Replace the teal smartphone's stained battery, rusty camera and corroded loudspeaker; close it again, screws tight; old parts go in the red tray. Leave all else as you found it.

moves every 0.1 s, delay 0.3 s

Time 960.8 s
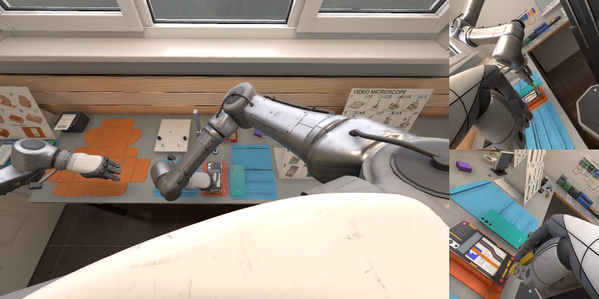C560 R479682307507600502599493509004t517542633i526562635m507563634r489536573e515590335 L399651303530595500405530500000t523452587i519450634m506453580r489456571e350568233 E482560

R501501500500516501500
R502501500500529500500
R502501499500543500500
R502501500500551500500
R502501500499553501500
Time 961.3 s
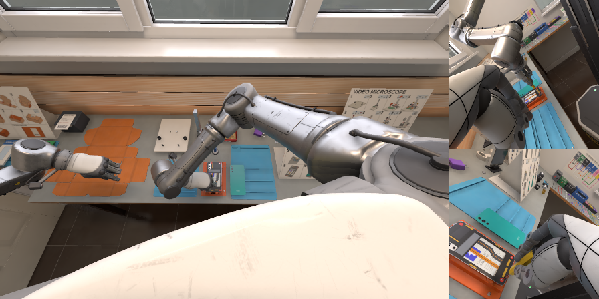C560 R479682307506600501600494494004t517542633i526562635m507563634r489536573e519592336 L399651303530595500405530500000t523452587i519450634m506453580r489456571e350568233 E482560

R502501500499554501500
R502501500500554500500
R502501500500554500500
R502501500500554501500
R503502500500554501500
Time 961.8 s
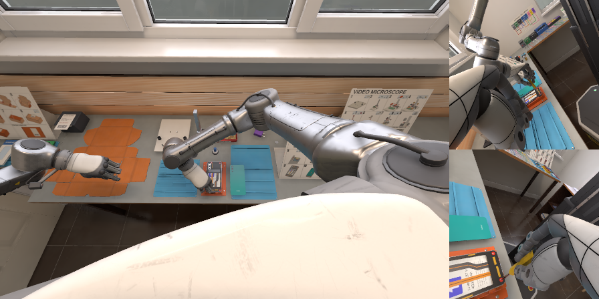C560 R479682307505600496556494417004t517542633i526562635m507562634r489536573e540598339 L399651303530595500405530500000t523452587i519450634m506453580r489456571e350568233 E482560

R503501499501554501500
R503501499501554501500
R503501499501553501500
R502501499501551501500
R502501498501549501500
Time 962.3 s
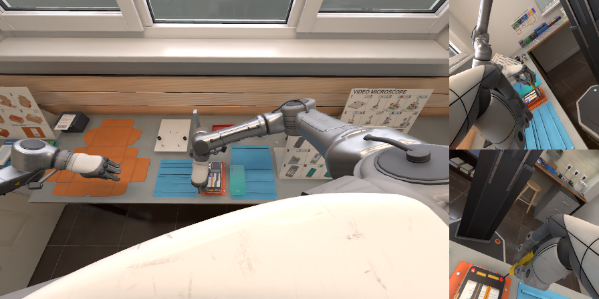C560 R479682307501600495464496407004t517542633i526562635m507563634r489536573e570605334 L398651303530595500405530500000t523452587i519450634m506453580r489456571e349568233 E482560

R502502498501549501500
R501502498501551501500
R501502497502553500500
R502501498502554499500
R502502499501555499500
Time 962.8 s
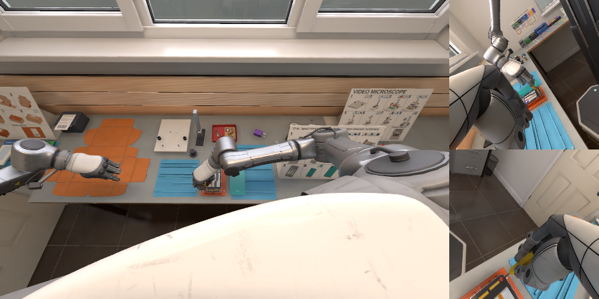C560 R479682307497600497404497471004t517542633i526562635m507562634r489536573e591624307 L398651303530595500405530500000t523452587i519450634m506453580r489456571e349568233 E482560

R501502499501555499500
R502502499502549498500
R502502498502538498500
R502502499501525499500
R502502499501512499500
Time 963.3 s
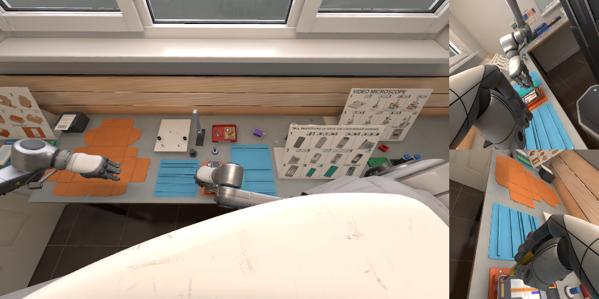C560 R479682307497600499421498561004t517542633i526562635m507563634r489536573e578643255 L398651303530595500405530500000t523452587i519450634m506453580r489456571e349569234 E482560

hold
hold
R502502499
R501499499500500500500
R501498499e503500508
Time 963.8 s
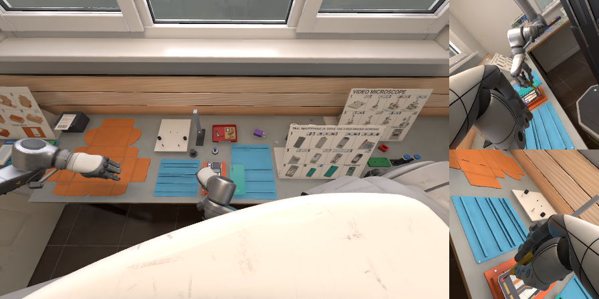C560 R479683307498600501443498582004t517542633i526562635m507563634r489536573e571644244 L398651303530595500405530500000t523452587i519450634m506453580r489456571e350569234 E482560

R502497499500496500500e509500516
R502494499500488500500
R502493500499476501500
R501495500499462501500
R502497500499452501500
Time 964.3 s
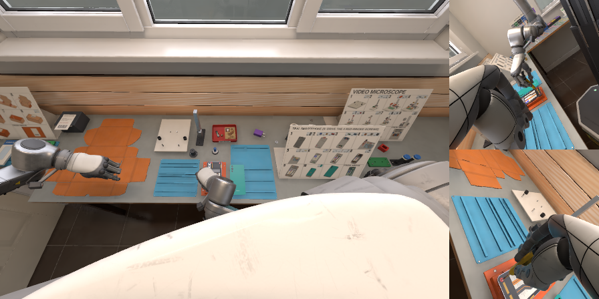C560 R479682307499600501439498579004t517542633i526562635m507563635r489536573e575644250 L398651303530595500405530500000t523452587i519450634m506453580r489456571e350569234 E482560

R502498500498447501500
R502499500498445501500
R502499500498444501500
R502498501497444501500
R502497501497445501500
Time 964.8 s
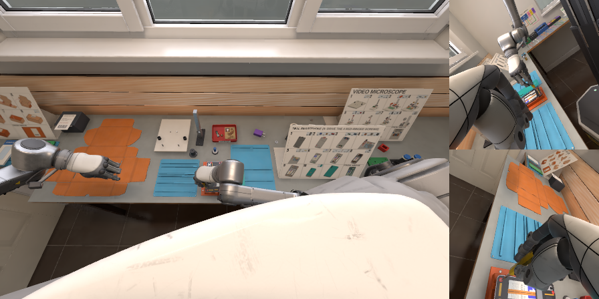C560 R479681307498600500401499515004t517542633i526562635m507563635r489536573e590632292 L398651303530595500405530500000t523452587i519450634m506453580r489456571e349569234 E482560

R502497501497445500500e455444575
R501498500498445500500
R500497499498445500500
R501497498498445499500
R501497498499444499500
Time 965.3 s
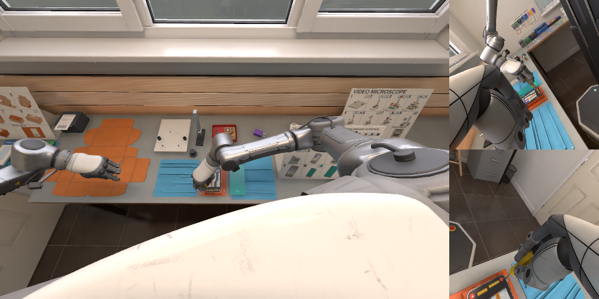C560 R480681307500600498434498425004t517542633i526562635m507562635r489536573e575604334 L398651303530595500405530500000t523452587i519450634m506453580r489456571e349568233 E482560

R500498498499444499500
R500498499499444499500
R501498498500444499500
R501498498501444499500e442484497
R501499498501444499500e444481495
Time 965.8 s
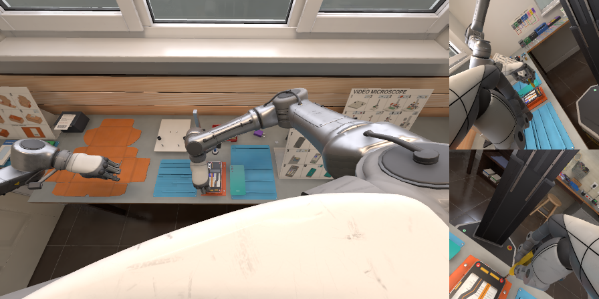C560 R480680306502600498526497404004t517542633i526562635m507562635r489536573e545596341 L398651302530595500405530500000t523452587i519450634m506453580r489456571e350568233 E482560

R501499499501446499500
R501499499501448499500
R501499498501456499500
R501499498501468499500
R501499499500481500500
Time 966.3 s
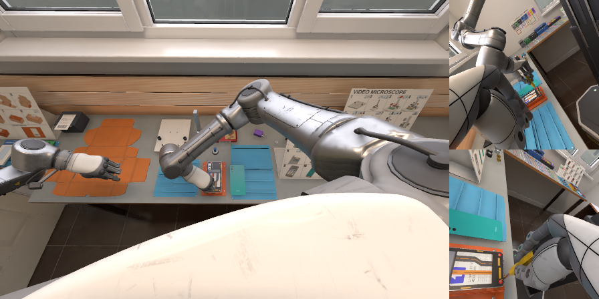C560 R481681307503600501595497469004t517542633i526562635m507563635r489536573e521589339 L399651303530595500405530500000t523452587i519450634m506453580r489456571e350568233 E482560

R501499499500492500500
hold
hold
R500499500500500498500
R498499501500500497500
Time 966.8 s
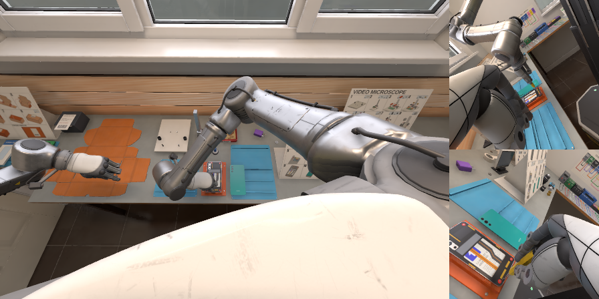C560 R480680306503600502600497509004t517542633i526562635m507563635r489536573e516587338 L399651303530595500405530500000t523452587i519450634m506453580r489456571e350569233 E482560

R498501500
R500502500
R501503499
R502502500
R502501499
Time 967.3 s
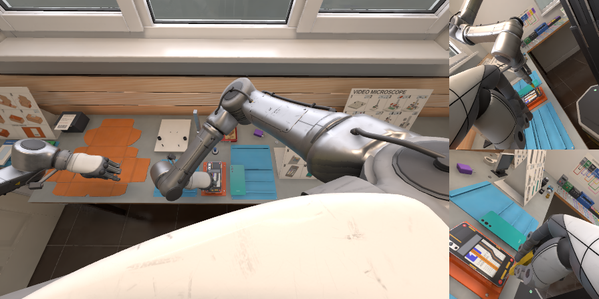C560 R480681307506600503599494509004t517542633i526562635m507563635r489536573e514587336 L399651303530595500405530500000t523452587i519450634m506453580r489456571e350568233 E482560

hold
hold
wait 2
R500499499
hold
hold
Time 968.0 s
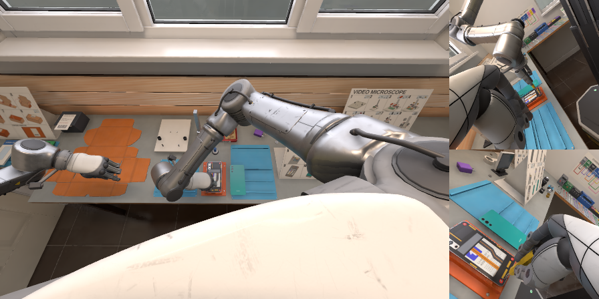C560 R480682307506600503599494509004t517542633i526562635m507563635r489536573e514588336 L399651303530595500405530500000t523452587i519450634m506453580r489456571e350568233 E482560

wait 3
R502500499
R502501499
R501502499
R501503500
R501503500
hold
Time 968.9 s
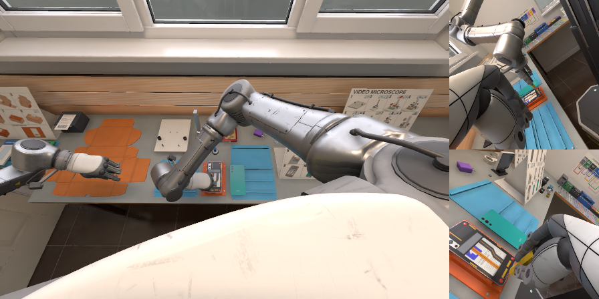C560 R480682307506600503599494509004t517542633i526562635m507563635r489536573e514588336 L399651303530595500405530500000t523452587i519450634m506453580r489456571e350568233 E482560

R501502499499506500500
R501501499499516500500
R502501500500530500500
R502501500500543500500
R502501500500551501500
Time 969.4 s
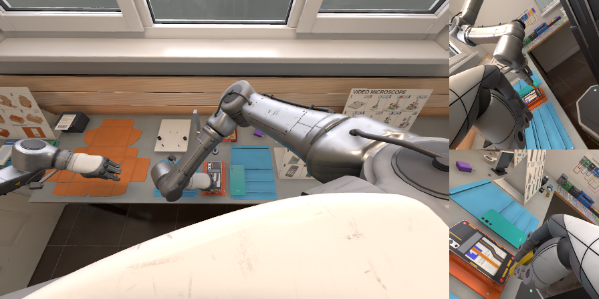C560 R479683307506600502600494503004t517542633i526562635m507563634r489536573e515589336 L399651303530595500405530500000t523452587i519450634m506453580r489456571e350569234 E482560

R502501500500554501500
R502501500500554500500
R502501500499554500500
R502501500499555501500
R502501500500555501500
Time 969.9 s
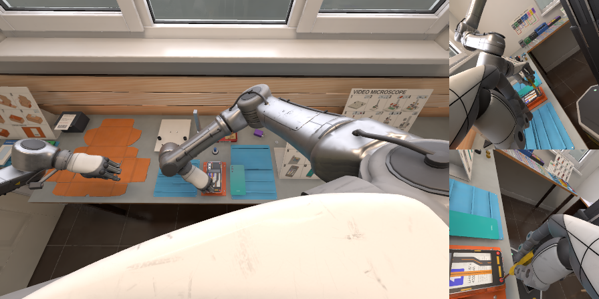C560 R480683306506600498571495429004t517542633i526562635m507562634r489536573e533595339 L399651303530595500405530500000t523452587i519450634m506453580r489456571e350568233 E482560

R503501500501554501500
R503501500501554501500
R503501499501553501500
R502501499501552501500
R502501499501550501500
